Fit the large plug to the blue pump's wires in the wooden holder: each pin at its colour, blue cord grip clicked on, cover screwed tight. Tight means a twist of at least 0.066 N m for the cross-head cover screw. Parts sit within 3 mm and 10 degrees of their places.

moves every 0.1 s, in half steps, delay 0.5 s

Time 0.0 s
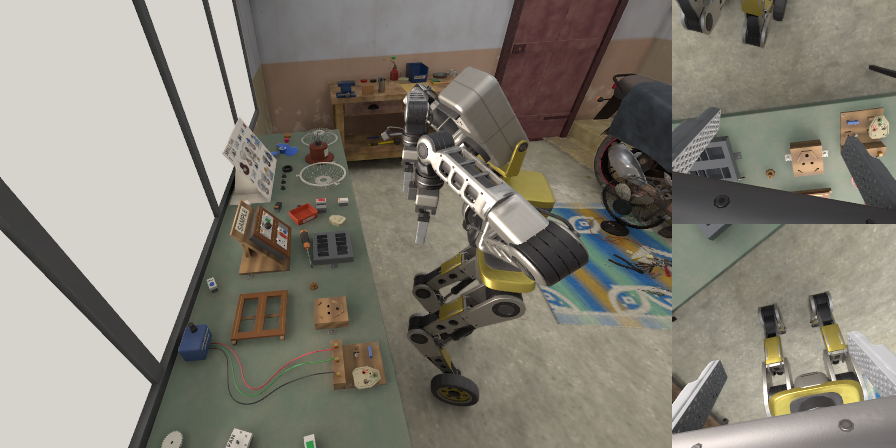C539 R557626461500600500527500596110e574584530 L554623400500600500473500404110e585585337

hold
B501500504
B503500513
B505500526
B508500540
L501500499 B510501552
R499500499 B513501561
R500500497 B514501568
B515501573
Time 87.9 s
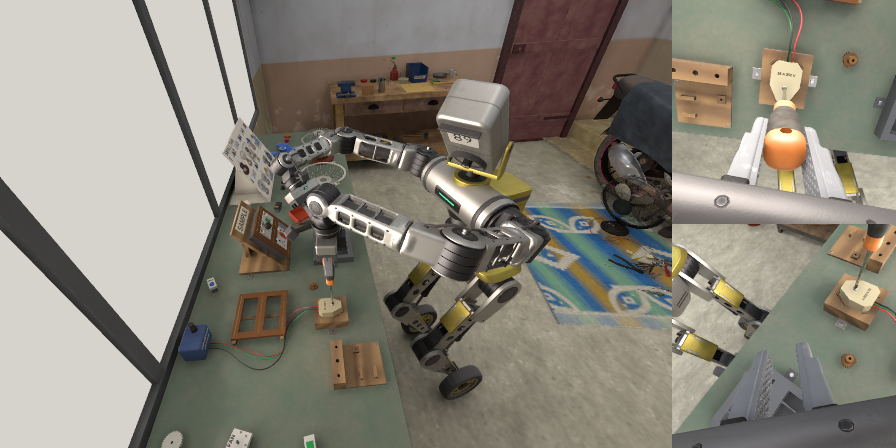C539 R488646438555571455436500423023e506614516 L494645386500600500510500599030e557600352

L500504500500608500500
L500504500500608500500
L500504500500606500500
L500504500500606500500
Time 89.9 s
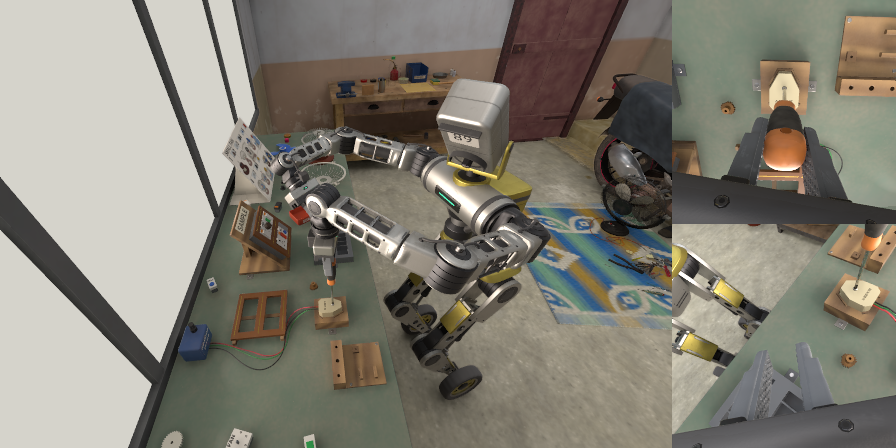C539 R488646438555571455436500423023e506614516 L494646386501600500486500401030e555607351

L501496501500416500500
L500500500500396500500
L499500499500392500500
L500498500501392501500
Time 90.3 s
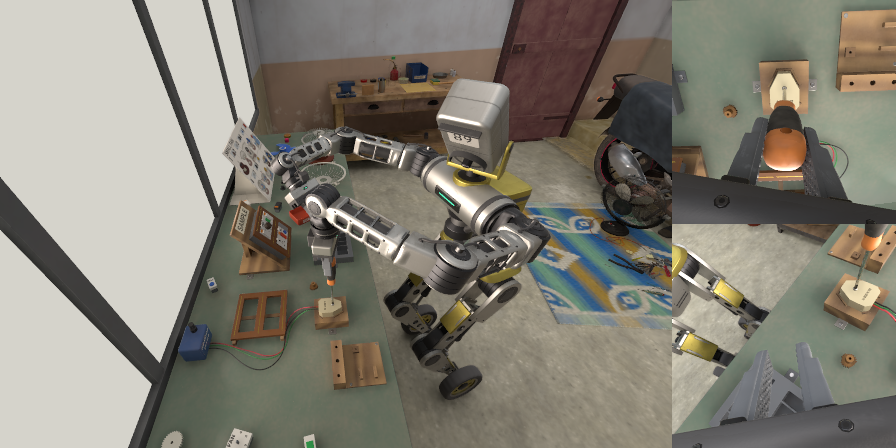C539 R488646438555571455436500423023e506614516 L494645386501600500483500402030e555608351

L500500500501392501500
L500500500500392500500
L499500501500392500500e503486503
L499500501500392500500
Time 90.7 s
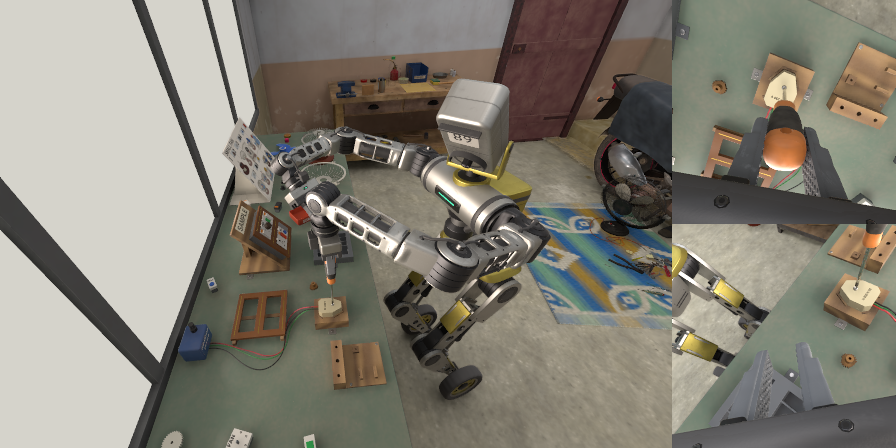C539 R488646438555571455436500423023e506614516 L494644386500600500523500403030e555606351

L500500500500392500500
L500500500500392500500
L500500500500392500500
L500500500500392500500
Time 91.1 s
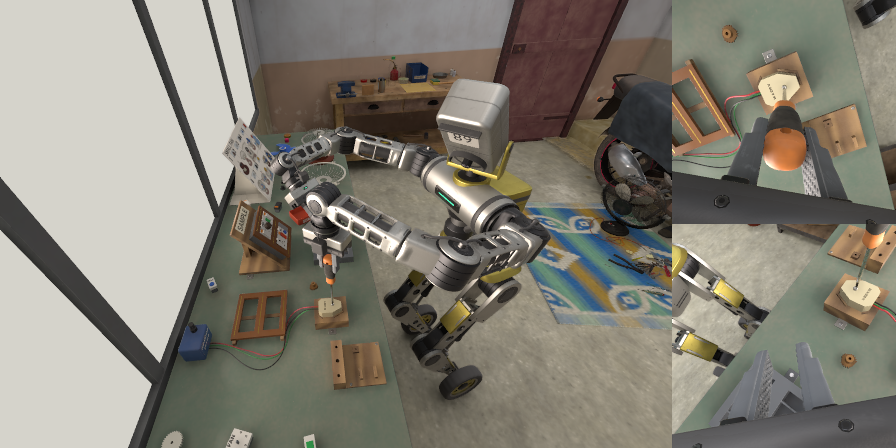C539 R488646438555571455436500423023e506614516 L494644386500600500591500458030e555605351

L501500499500392500500
L500498500500392500500e507482504
L500498500500392500500
L501500501500392500500
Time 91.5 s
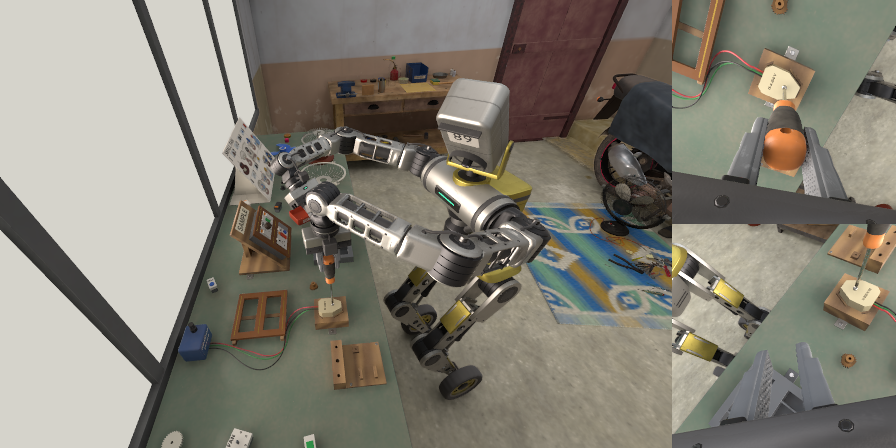C539 R488646438555571455436500423023e506614516 L494644386500600500594500535030e556603352

L500500500500392500500
L500500500500392500500
L500500500500392500500
L500500500500394500500
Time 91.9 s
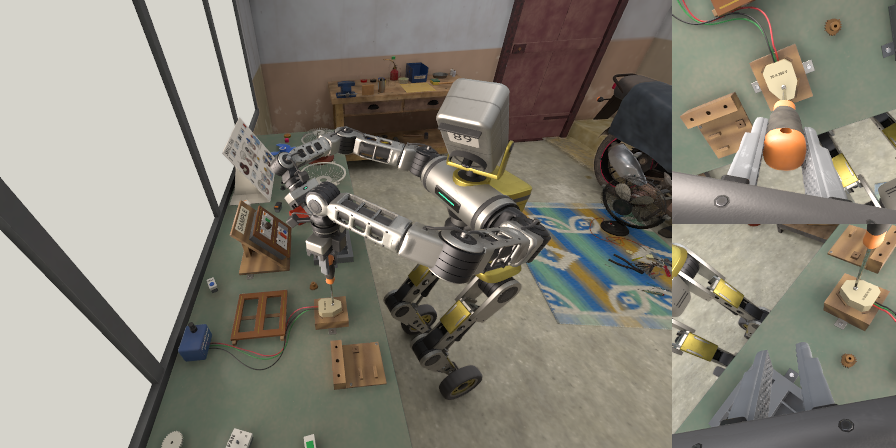C539 R488647438555571455436500423023e506614516 L494644386500600500540500592030e557600352

L500500500500394500500
L500500500500392500500
L501500499500398500500e506480508
L501500499500436500500
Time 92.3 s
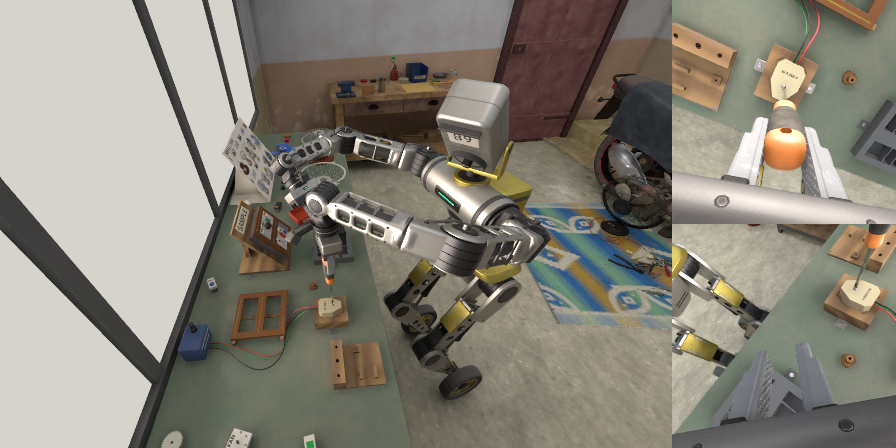C539 R488646438555571455436500423023e506614516 L494644386500600500472500596030e558598353

L504500498500476500500
L503508500
L500512500
L497510500
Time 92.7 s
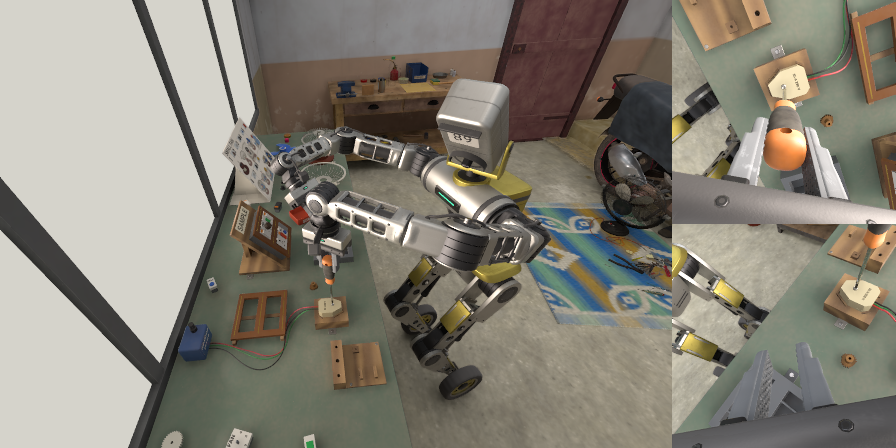C539 R488646438555571455436500423023e506614516 L494644386500600500408500538030e558595354

hold
L496504502
hold
L499504501
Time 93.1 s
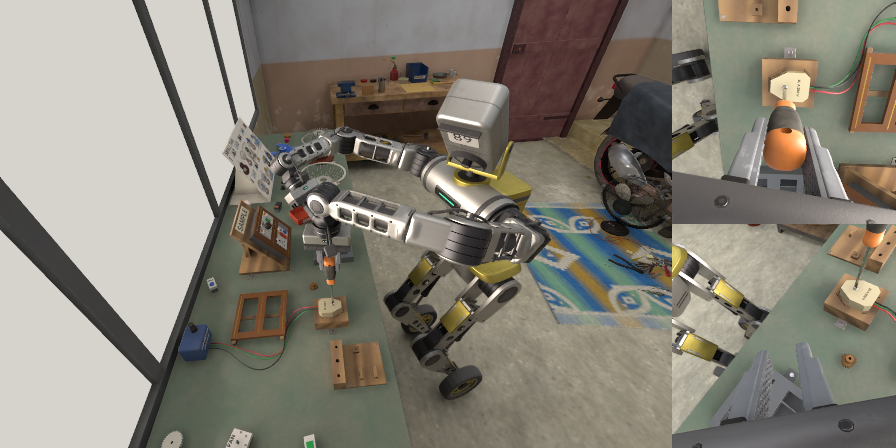C539 R488646438555571455436500423023e506614516 L495645386500600500401500510030e559593354

hold
L499504501501508501500
L497504500500544500500
L497504500500584500500
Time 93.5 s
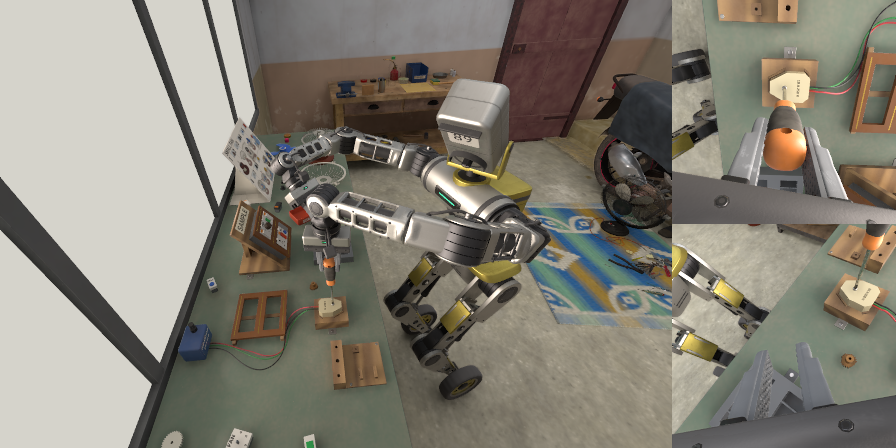C539 R488646438555571455436500423023e506614516 L494645386500600500401500510030e559594355

L500504500501606501500
L500504500501610501500
L500504500501610501500
L497504500500610500500
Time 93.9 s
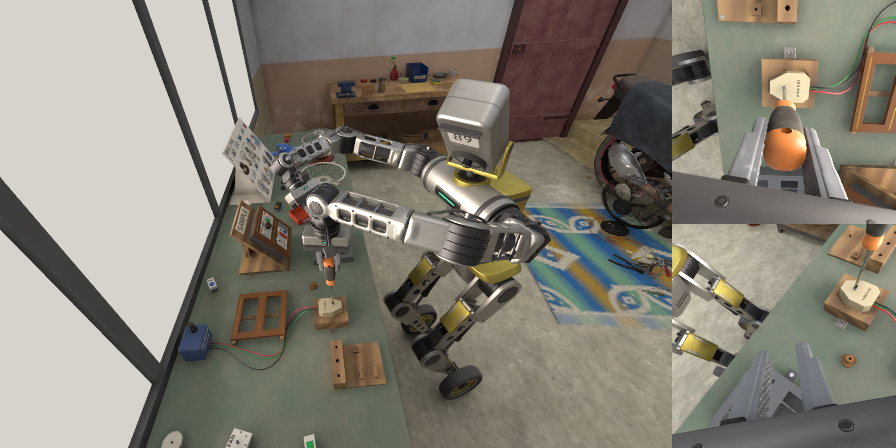C539 R488646438555571455436500423023e506614516 L494645386500600500401500511030e559594355

L497504500501610499500
L500504500501610499500
L500504500501610501500
L500504500501610501500
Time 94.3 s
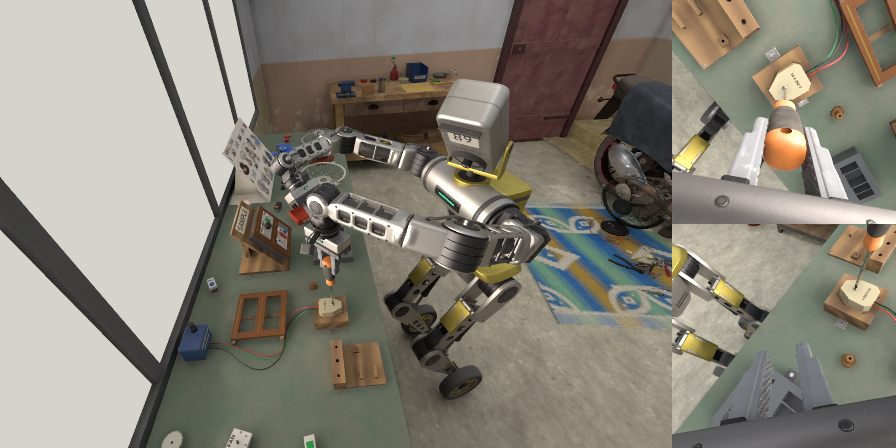C539 R488646438555571455436500423023e506614516 L494646386500600499424500565030e558597353

L500504500501610499500e498510496
L500504500501610499500
L500504500500610500500
L500504500500610500500
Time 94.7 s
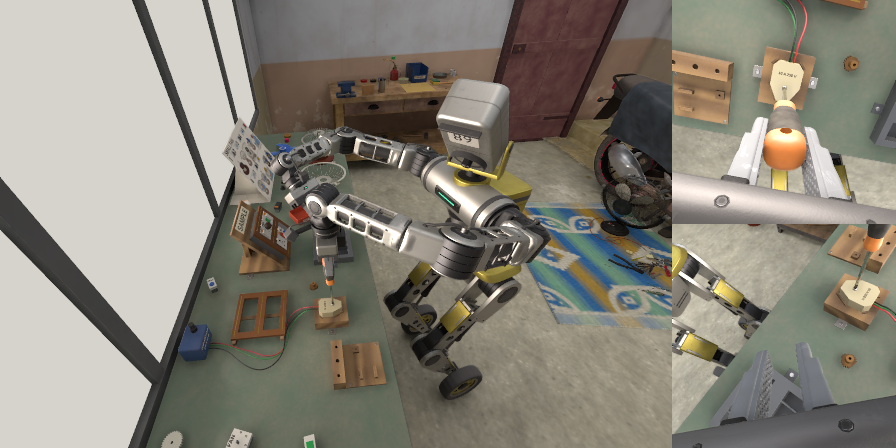C539 R488646438555571455436500423023e506614516 L494646386500600499504501600030e557600353

L500504500500610500500
L500504500500610500500
L499504499500610500500
L499504499500610500500
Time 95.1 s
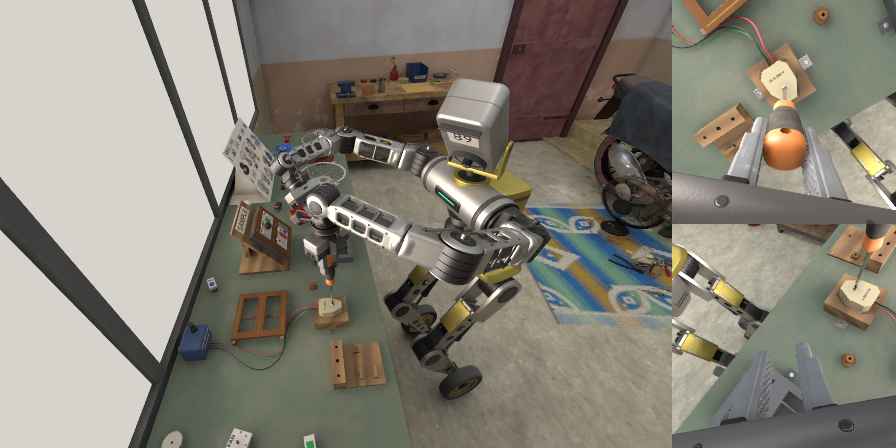C539 R488646438555571455436500423023e506614516 L494646386500600500574500567030e556602352

L499504499500610500500
L500504500500610500500e497506500
L499504499500610500500
L500504500499610501500
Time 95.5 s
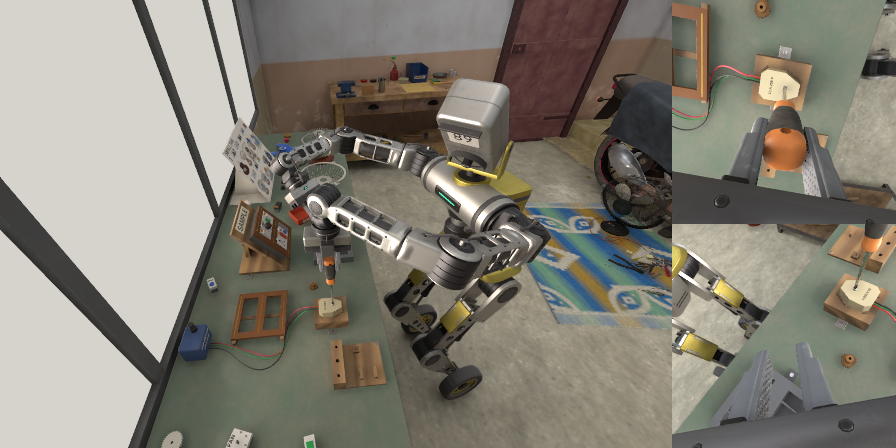C539 R488646438555571455436500423023e506614516 L494646387499600500600501494030e556604351

L500504500499610501500
L499504499500602500500
L499504499500566500500
hold
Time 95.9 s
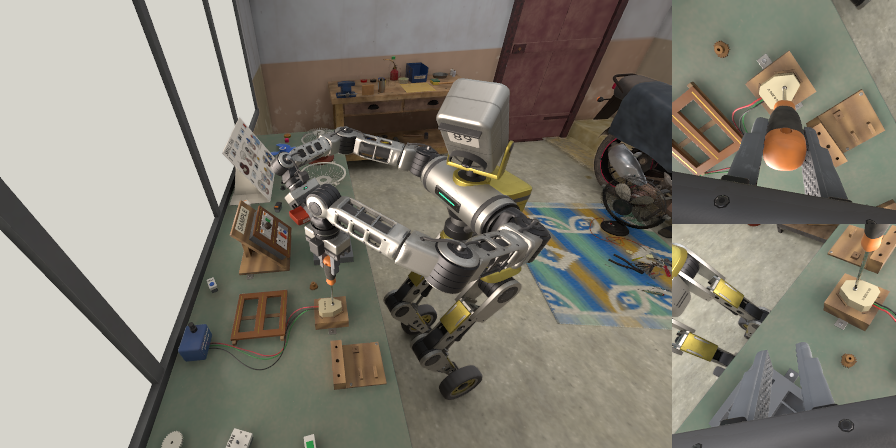C539 R488646438555571455436500423023e506614516 L494646386500600501572500431030e555606351

L499504499499506501500
hold
hold
L497496500
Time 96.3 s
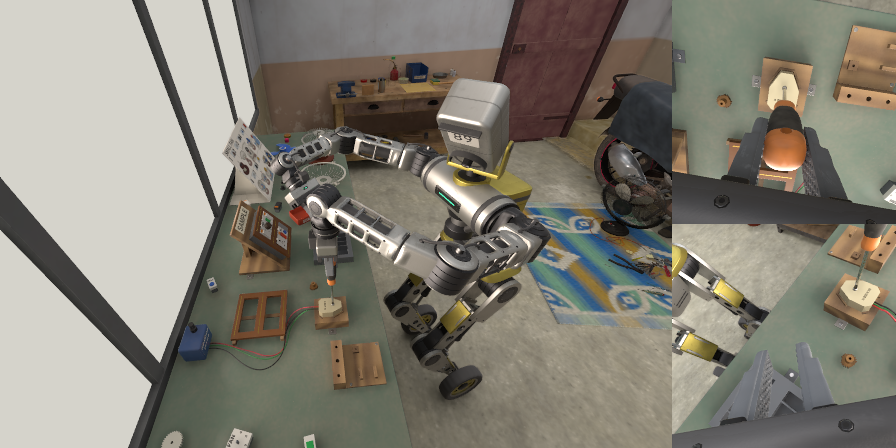C539 R488646438555571455436500423023e506614516 L494646386500600501493501400030e555608351

L497492500499494501500
L500490500500456500500
L500496500500416500500
L500498500500396500500e506486500
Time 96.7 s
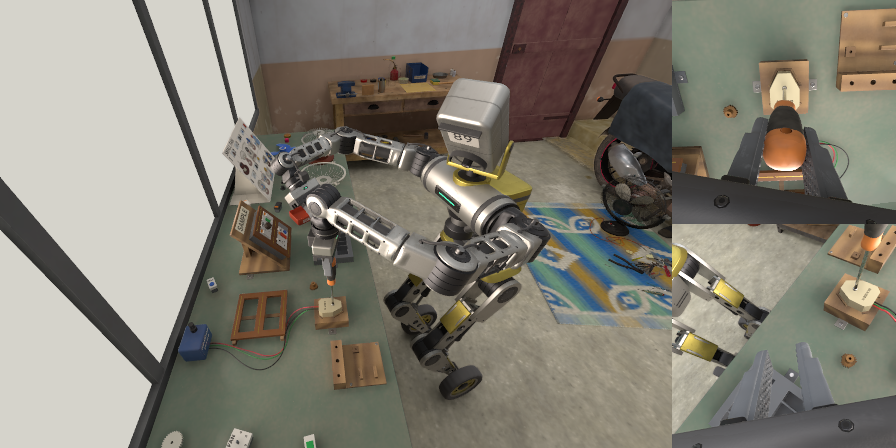C539 R488646438555571455436500423023e506614516 L494646386500600500482501402030e554608351

L500500500500392500500
L501500499500392500500
L500500500500392500500
L500500500500392500500
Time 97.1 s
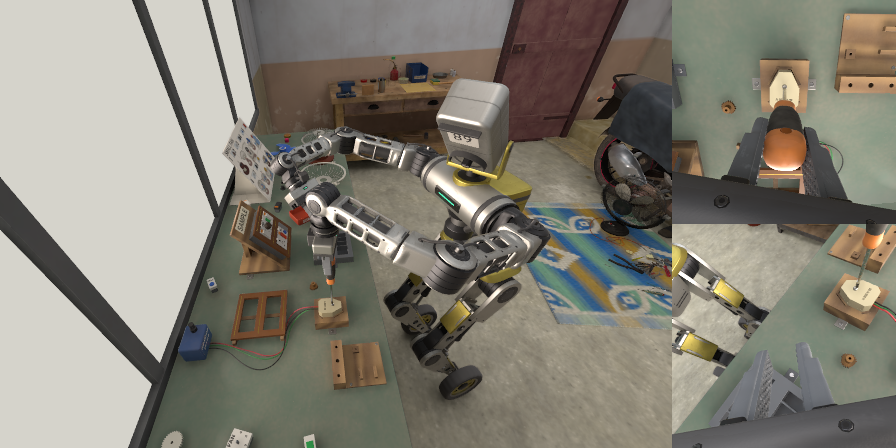C539 R488646438555571455436500423023e506614516 L494645386500600500487500401030e554607351

L500500500500392500500
L500500500500392500500
L500500500500392500500
L500500500500392500500e506484503
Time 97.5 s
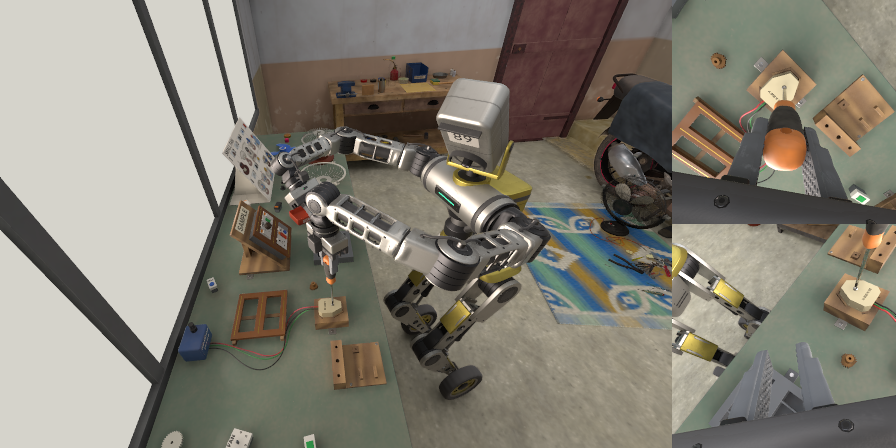C539 R488646438555571455436500423023e506614516 L494644386500600500567500425030e555605351

L500500500499392501500
L500498500499392501500
L500498500500394500500
L500500500500392500500
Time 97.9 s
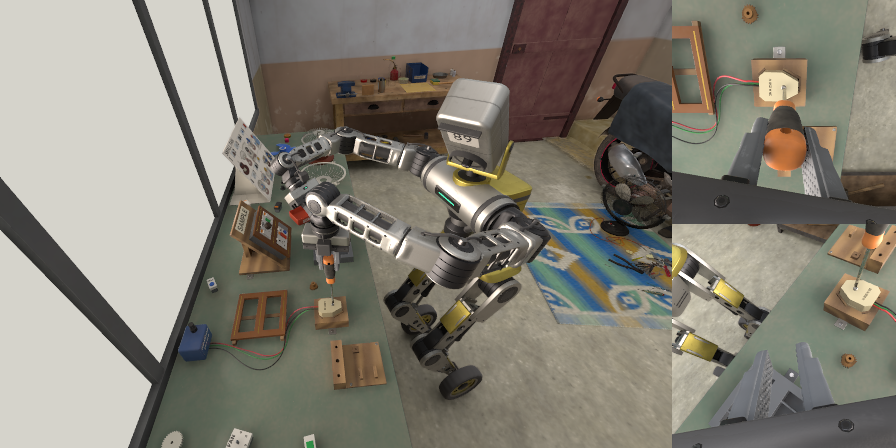C539 R488646438555571455436500423023e506614516 L494644386500600500599500486030e556604352

L500500500500392500500
L500500500500392500500
L500500500500392500500
L500500500500392500500
